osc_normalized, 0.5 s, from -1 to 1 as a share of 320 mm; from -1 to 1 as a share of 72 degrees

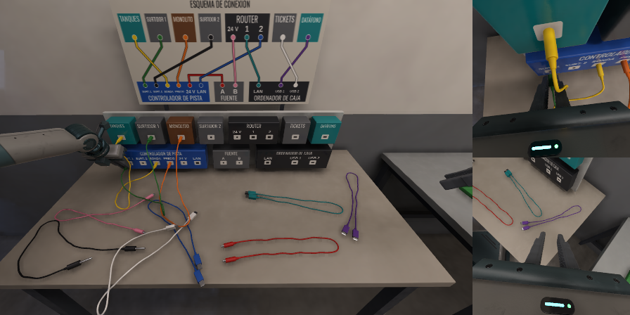R 508 -550 246, 47 33 -82, 57 -82 0, 30. L 797 469 71, 55 0 -84, 1 -100 0, 14. Base. Head 0 36. Camera 138 -1 590, 81 0 -59, 0 -100 0

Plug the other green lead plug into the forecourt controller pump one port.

[0.000, 0.000, 0.000, 0.000, 0.000, 0.000, 0.54, 0.031, -0.002, 0.001, 0.000, 0.000, 0.000, 1.00, 0.000, 0.000, 0.000, 0.000, 0.000]
